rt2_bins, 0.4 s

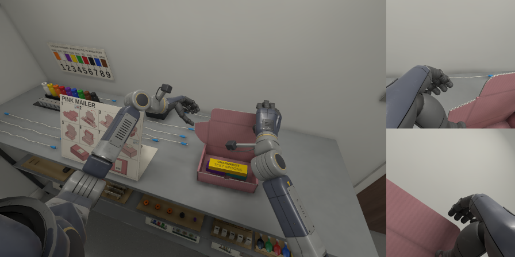R 654 -70 1116, 81 2 -59, 59 2 81, 65, tips 15 6 124, 20 87 125, 4 87 125, -13 87 122, -28 89 109. L 642 172 1082, 7 -72 -69, -100 -3 -7, 65, tips 15 -6 124, 21 -87 125, 4 -87 125, -13 -87 122, -27 -90 109. Base. Head 16 43. Camera 114 24 1526, 70 20 -68, 28 -96 0

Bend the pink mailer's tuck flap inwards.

0 129 127 114 129 124 128 80 128 128 128 128 128 128 128 128 128 128 128 128 128 128 128 128 128 128 128 128 128 81 128 128 128 128 128 128 128 128 128 128 128 128 128 128 128 128 128 128 128 128
